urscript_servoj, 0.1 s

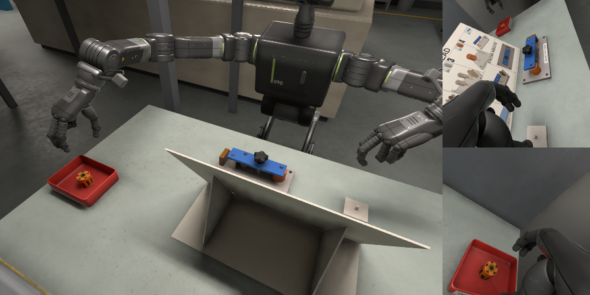R joints 109 44 -82 57 -111 64 -156, 727 -401 995, 14 -3 -99, 97 -17 15, 68, tips 15 5 124, 24 89 125, 6 88 125, -10 40 66, -21 39 59. L joints 108 70 -70 99 115 -84 -28, 467 303 1012, 0 0 -100, -47 88 0, 54, tips 15 -12 125, 23 -81 126, 6 -82 126, -10 -40 66, -21 -39 60. Torso joints 177. Base. Camera 1004 149 1426, -66 -32 -68, -44 90 1
servoj([1.9075, 0.7727, -1.4242, 0.9955, -1.9354, 1.1215, -2.7149]) # right
rq_move(73) # right
set_thumb([0.015, 0.005, 0.124]) # right
set_index([0.024, 0.089, 0.125]) # right
set_middle([0.006, 0.088, 0.125]) # right
set_ring([-0.010, 0.040, 0.066]) # right
set_little([-0.021, 0.039, 0.059]) # right
servoj([1.8843, 1.2205, -1.2282, 1.7254, 2.0158, -1.4607, -0.4830]) # left
rq_move(111) # left
set_thumb([0.015, -0.012, 0.125]) # left
set_index([0.023, -0.081, 0.126]) # left
set_middle([0.006, -0.082, 0.126]) # left
set_ring([-0.010, -0.040, 0.066]) # left
set_little([-0.021, -0.039, 0.060]) # left
set_torso([0.177])
set_base([0.000, 0.000, 0.0000])

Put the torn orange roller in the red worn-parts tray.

servoj([1.9602, 0.8517, -1.4552, 1.1314, -1.9160, 1.1754, -2.6638]) # right
rq_move(69) # right
set_thumb([0.015, 0.004, 0.124]) # right
set_index([0.024, 0.090, 0.125]) # right
set_middle([0.006, 0.089, 0.125]) # right
servoj([1.8826, 1.2188, -1.2294, 1.7229, 2.0145, -1.4597, -0.4845]) # left
rq_move(112) # left
set_index([0.023, -0.082, 0.125]) # left
set_base([0.000, 0.000, 0.0001])
